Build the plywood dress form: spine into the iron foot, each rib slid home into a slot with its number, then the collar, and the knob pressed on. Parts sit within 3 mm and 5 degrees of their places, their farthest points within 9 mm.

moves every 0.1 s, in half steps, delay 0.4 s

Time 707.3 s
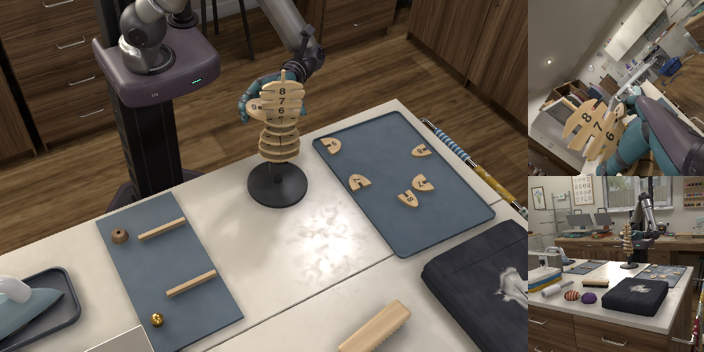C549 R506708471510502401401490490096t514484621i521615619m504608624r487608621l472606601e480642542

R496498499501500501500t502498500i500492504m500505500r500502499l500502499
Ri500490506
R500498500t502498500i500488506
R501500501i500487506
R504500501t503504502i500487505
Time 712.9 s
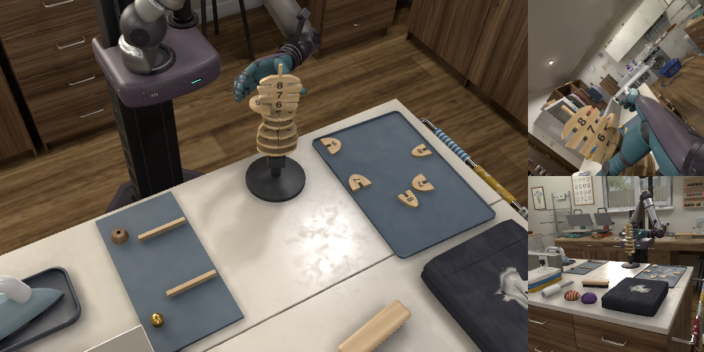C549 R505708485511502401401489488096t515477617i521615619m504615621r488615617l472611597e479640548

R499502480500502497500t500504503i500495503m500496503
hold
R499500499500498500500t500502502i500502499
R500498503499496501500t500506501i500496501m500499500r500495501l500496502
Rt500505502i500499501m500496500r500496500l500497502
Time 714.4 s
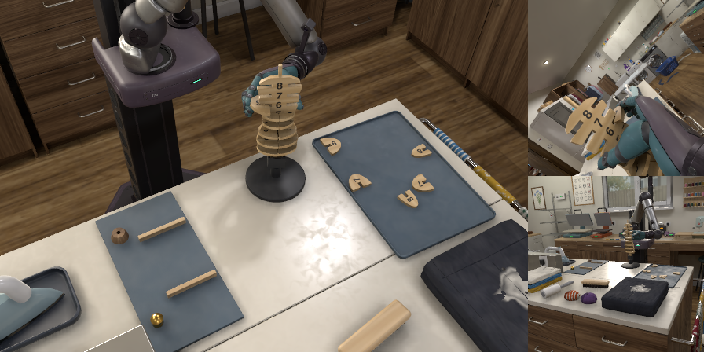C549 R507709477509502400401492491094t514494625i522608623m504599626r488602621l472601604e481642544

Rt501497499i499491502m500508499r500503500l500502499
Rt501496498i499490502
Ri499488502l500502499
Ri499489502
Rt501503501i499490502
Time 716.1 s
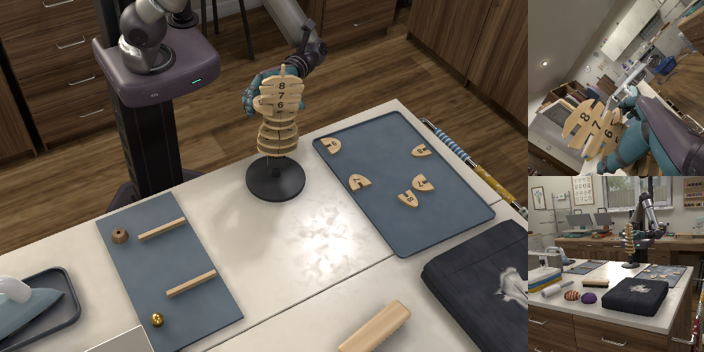C549 R506709477508502400401493492096t514489623i522602625m504599625r487597621l473597606e481642544

Rt501520503i499487503m500495501
Rt501527503i499482503m500494501
Rt501524503m500496500
Rt501526502i498479503m500497500
Rt501524502i499481503
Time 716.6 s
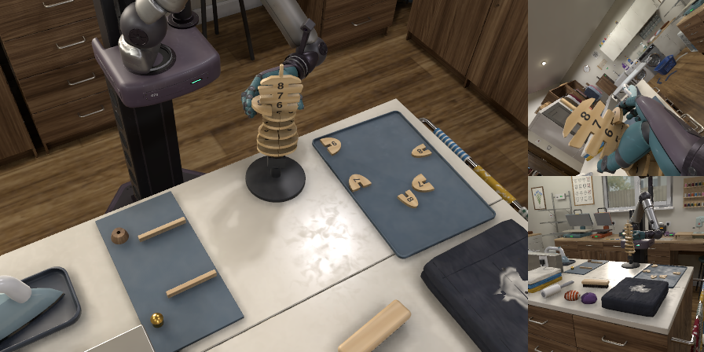C549 R506709477508502400401494492094t515492623i522603624m504597625r487595621l473594608e481642544

Rt500503500i499491501m500505500r500503500l500503499
Ri499490502
Rt500504500i499488502
Rt501507501i499487502
Ri499488502m500502499r500502500l500502499
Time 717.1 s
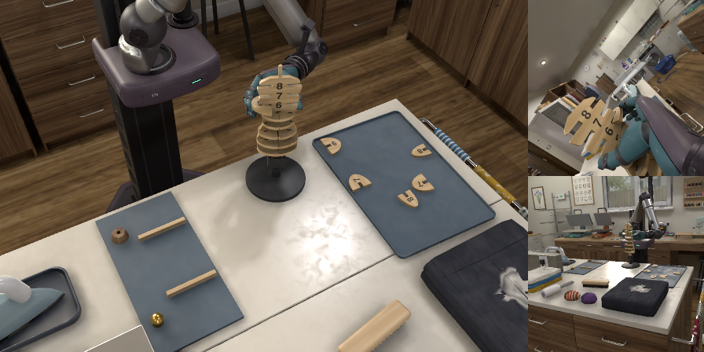C549 R507709477509502400401495491087t515495624i522604624m504591626r487593621l472594607e481642544

Rt501508502m500501500
Ri499490502m500499500r501500500l501500500
Rt501510502i499489502l500499500
R499498501t501511502i499488502r500499500
R500498503t501512502i499486502l500501500
R502498504t501510502i499491502m500499500r500494500l500497502
Rt501520503i499486503m500496500
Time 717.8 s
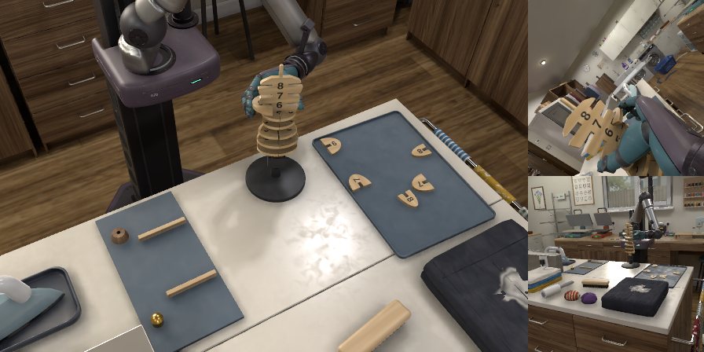C549 R506709476509502400401494491092t514492623i521602624m504596625r488597621l473597606e481642544

Rt502532502i499480503m500492500
Rt503540500i499473503m500491500
hold
Rt503534499i499472502r500499500l500499501
R497498500t501525500i500478502
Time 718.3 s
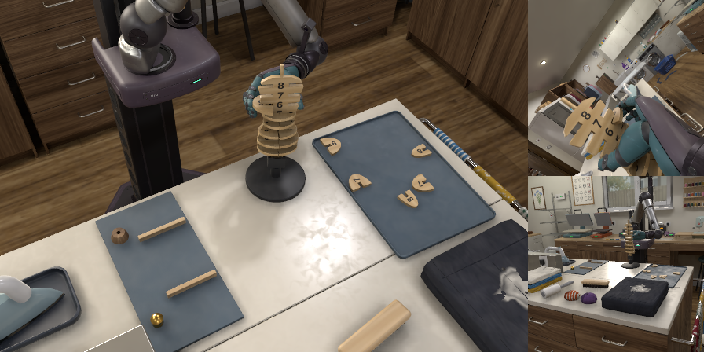C549 R507709477509502400401494491089t514494624i521603624m504593625r488592621l472593608e481642544

R499498501t500513500i501487501
R501498501t500521500i501485501m500494499
Rt500523499i501484501
R499498501499500501500t500524499i501484501m500493499r500497500l499500500
Rt500522500
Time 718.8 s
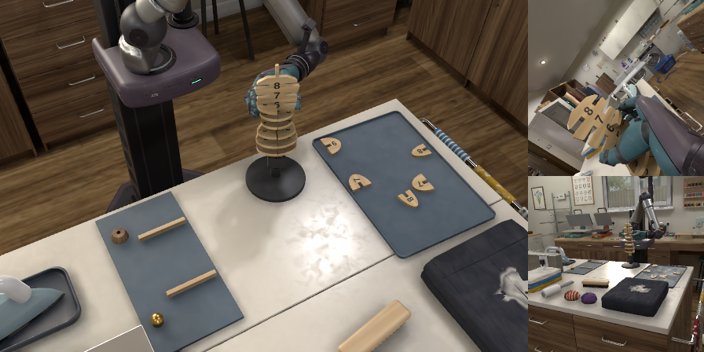C549 R507709477509502400401495491075t515502625i520596625m504590625r488590621l473590609e481642544

R496498502t500520500i500485501
Rt500517500i500487501m500494500l500501499
Rt501528498i500482500m501492499
Rt501533497i500479500m501491499
Rt501535496i500479500m500490499r500499500
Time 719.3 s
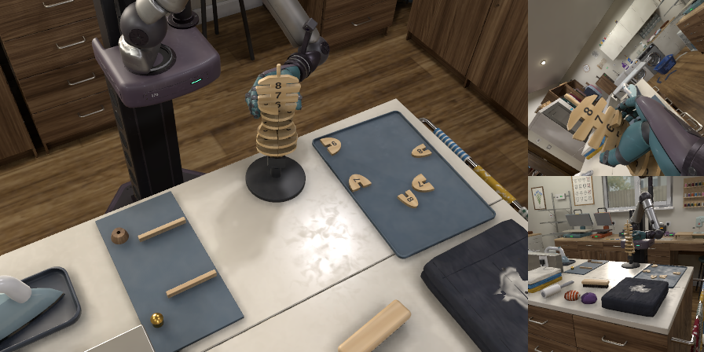C549 R508709477509502400401495491075t515502625i521595625m504589625r488588621l472588610e481642544

Rm500489499l499502499
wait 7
Rt500517500i500489501m500495500l500502500
R496496502t499500500i500499500m500499500l500501500
R493496510t500498500i500502500m500502500r500502500l500502500
R494496522t500497500i500504500m500504500r500505500l500503499
R492498544t501492500i500510499m500514500r500513500l500510497
R491498564501500501500t501481495i501520493m500523496r500521497l499522490
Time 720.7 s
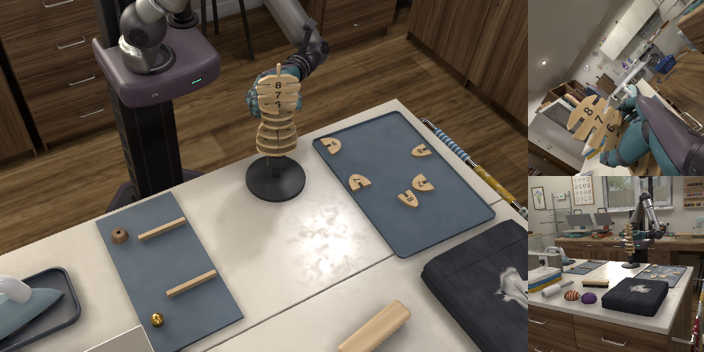C549 R508709477509502400401494491074t514502624i520594625m504588625r488587621l473585610e481642544

R490496571504498504500t501477491i501528484m501527490r500533487l498530482
R490494569508494510500t500475484i500521486m501523487r500530483l497527480
R487494556512486519500t498483487i500513489
R488492543517478529500m500510492r500507494
R488492532523470540500t501497496l499505494
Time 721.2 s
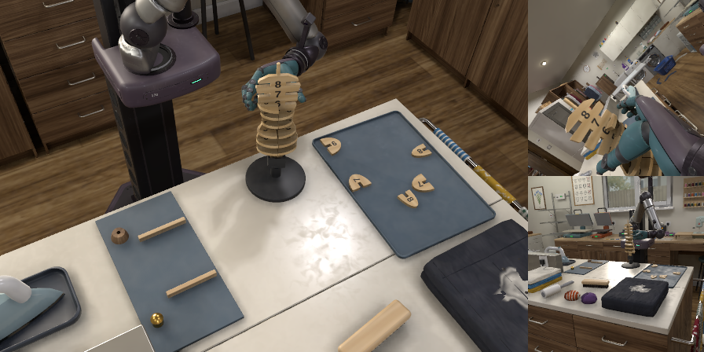C549 R507709484509502400401494491096t515485622i521611621m503608623r488606620l472601604e481642546

R489490525528466549500i500501499
R490490518527462557500
R491490513525460562500
R493492510519460566500
R495494509515460567500
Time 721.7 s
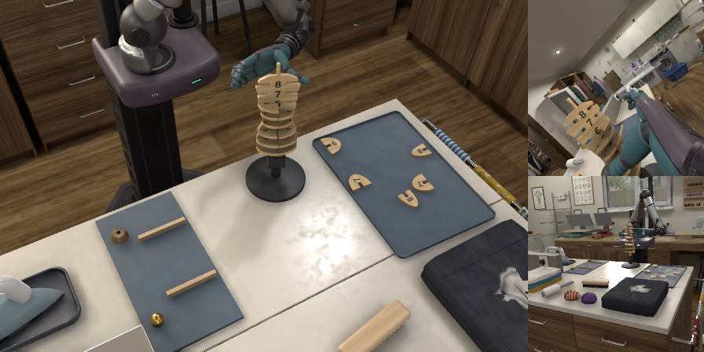C549 R506708493519515403405480478096t515464607i521629607m504630609r488631605l469624585e475637549

R495494509509462567500
R496496510506462568500
R498498509502464569500
R499498510497464570500
R501500514491466570500
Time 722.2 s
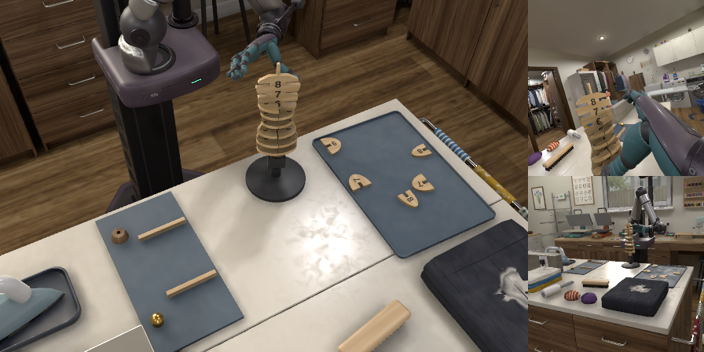C549 R505708496532540414429449451096t516464606i521630607m504630608r488631605l469625583e462630550

R501502517485468570500
R504504520481472569500
R503506521478474566500
R504508522476480559500
R503508521477484549500
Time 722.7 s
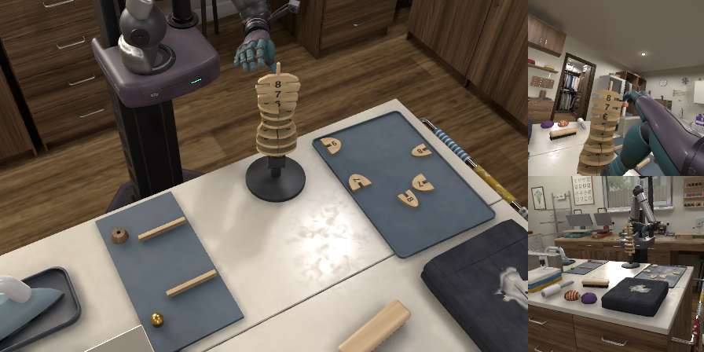C549 R505708498529554421472426439096t516464606i521630607m504630608r488631605l469625583e453626550

R504506517481490536500e522506514
R502504513486492525500
hold
hold
R497500500
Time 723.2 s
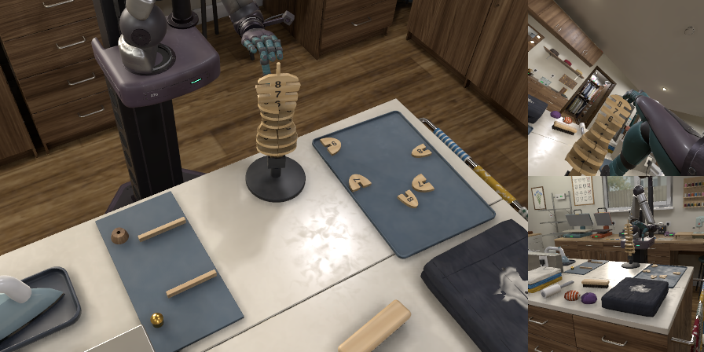C549 R506709502519553417513415449096t516464606i521630607m504630608r488631605l469625583e453626551

hold
hold
hold
hold
R499500499
hold
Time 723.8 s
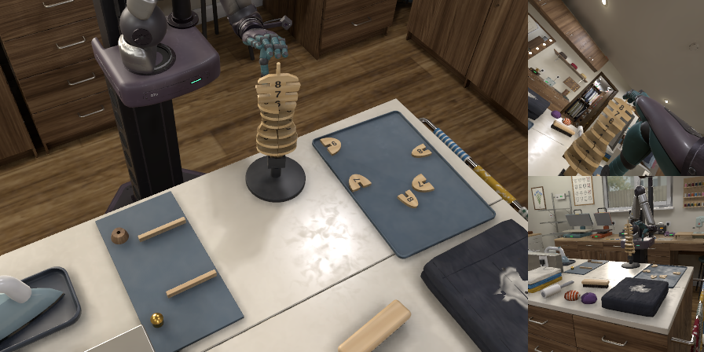C549 R506710503517550415522414454096t516464606i521630607m504630608r488631605l469625583e455627552

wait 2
B499500500
B490500500
B475500500
B462501500
B459501500
B467500500
B484500500
hold
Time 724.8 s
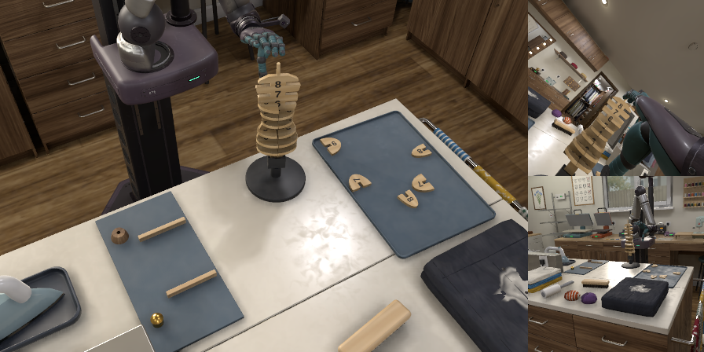C549 R504710508517550415522414453096t516464606i521630607m504630608r488631605l469625583e453627556

hold
hold
hold
hold
hold
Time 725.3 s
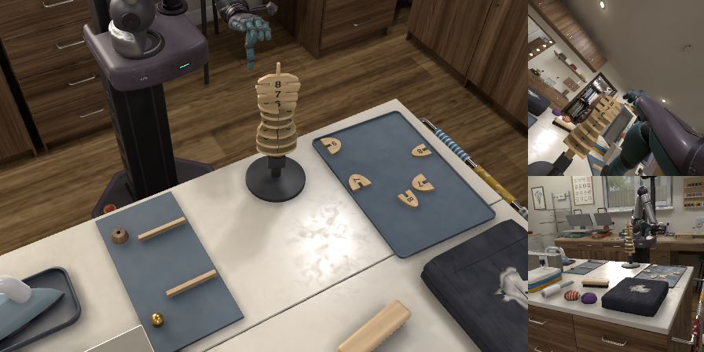C549 R498710518517550415522414454096t516464606i521630607m504630608r488631605l469625583e447627568

hold
hold
R500504497500500506500
R502508491501498511500
R508518483500496521500
R514526472499496534500
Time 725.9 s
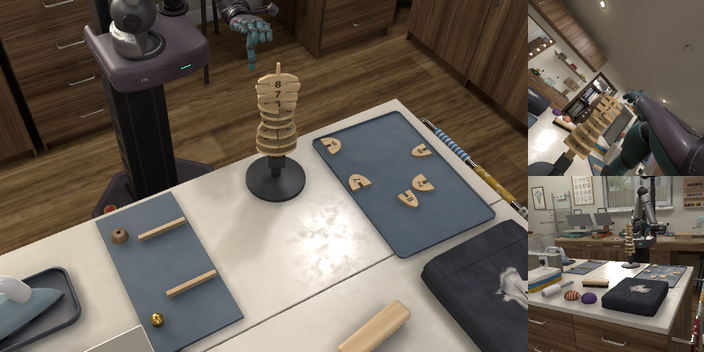C549 R498710518517550415522414454096t516464606i521630607m504630608r488631605l469625583e447627567

R519538464497492548500
R523546456493490561500
R523548453490486569500
R523548453488482573500
R522546455483480573500
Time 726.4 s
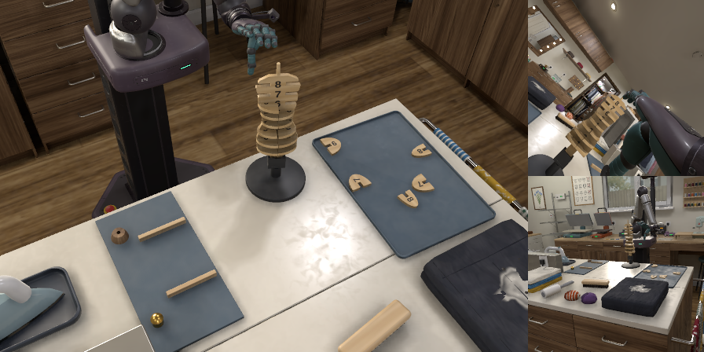C549 R500713515512552415533417454096t516464606i521630607m504630608r488631605l469625583e448627567

R520544456480478573500
R516542458474478571500
R515538460473476569500
R512536460468476568500
R509532460465474566500
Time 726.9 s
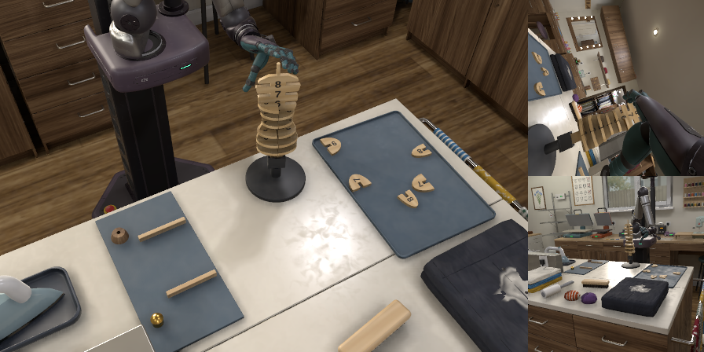C549 R504722507498547412570438465096t516464606i521630607m504630608r488631605l469625583e453629564

R506530460462474563500
R504526460461474559500
R502522459463476550500
R501516460467480543500
R499510462476486530500
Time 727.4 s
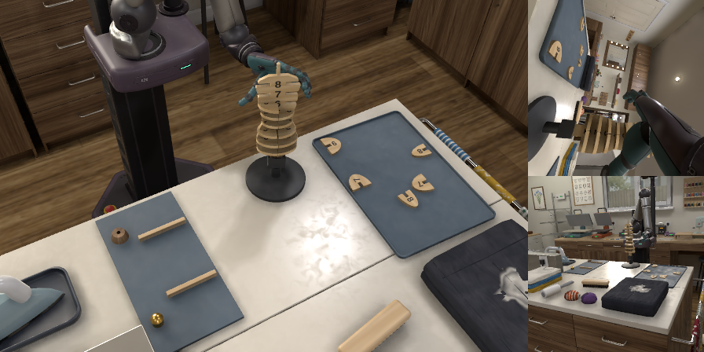C549 R507728498494527404595473487096t516464606i521630607m504630608r488631605l469625583e461634561

R498506466483490519500
R497502476
hold
hold
hold
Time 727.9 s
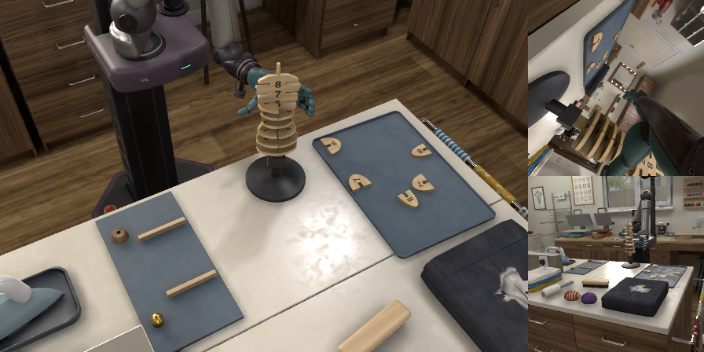C549 R508731491503505400600502503096t516464606i521630607m504630608r488631605l469625583e469639559

hold
R498498493t499504504i500494505m500494505r500494505l502495506
R498498485t499512510i500488510m500488510r500488510l503490511
R498498472i500489509m500488509r500488510l502490511
R497498462t500509507i500488509m500488509r500488509l501489510
R496498456t501506504i500488508m500488508r500487508l500488509
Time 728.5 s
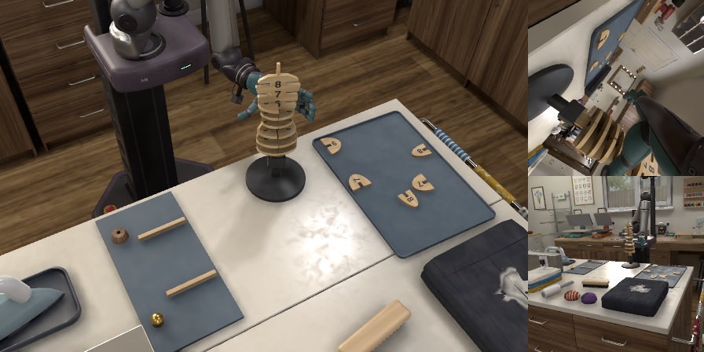C549 R508732488505502400600505505096t516464606i521629607m504630608r488631605l469625583e470640557

R498500455t501504502i500489506m500489506r500494504l500495504
R498498460499498499500t500504502m500494503r500494503l500495503
R498498469t500505502m500497501
R497498479t500507504m499500500
Rt500505501i500495502m500497501
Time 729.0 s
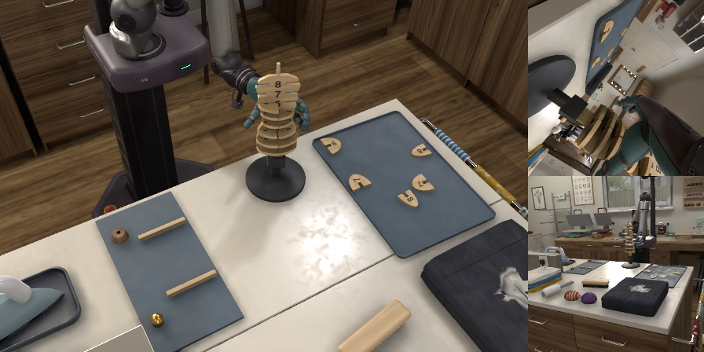C549 R508731482505502400600505505096t515478618i521611622m504611623r488611620l472607600e471641555

Rt500499500i500500501m500499500
Rt500504502i500498501m500495500r500495500l500499501
Rt500508503i500496501
R496498502499500501500i501500500m500490500r500490500l500495503
Rt500509501i500501499m500495500r500490500l501492504
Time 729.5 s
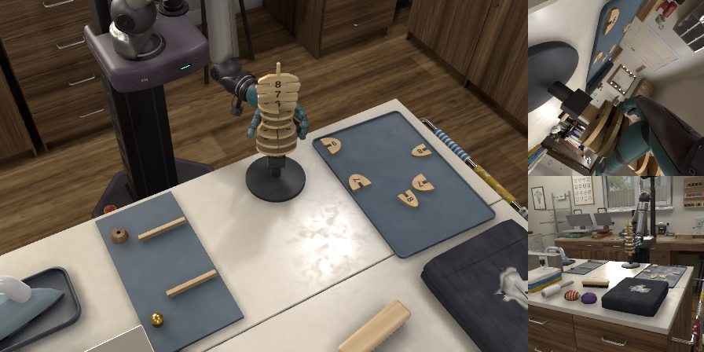C549 R509731477506501400600504506096t515486622i521604625m504605626r488607622l472604602e471642552

Rt500502500m500495500r500495500l501492504
Rt500503501i500499500m500499500l500497501
Rt500514503i500492502m500497500
Rt500528503i500487503m500494500
Rt501539501i500482504m500491500
